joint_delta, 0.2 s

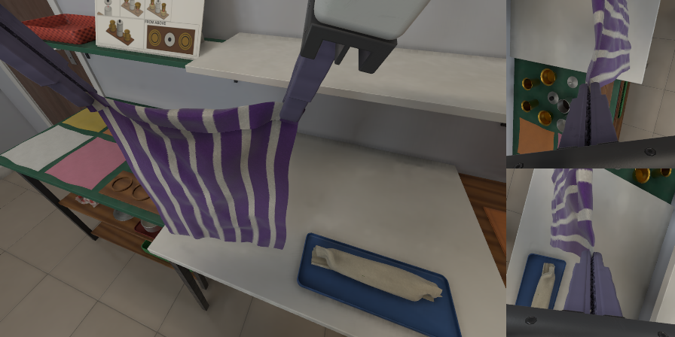R joints 143 36 -95 116 -63 88 9, 377 -102 1242, 40 5 -91, 87 -34 36, 2. L joints 109 47 -66 101 105 -100 -45, 462 168 1241, 30 -28 -91, -91 21 -36, 2. Torso joints 402. Base. Head -10 45. Camera 150 -14 1374, 70 -12 -71, -17 -99 0

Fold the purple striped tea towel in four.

R513493502512519506557498 L493482500472506493454498 B500500500 E500500
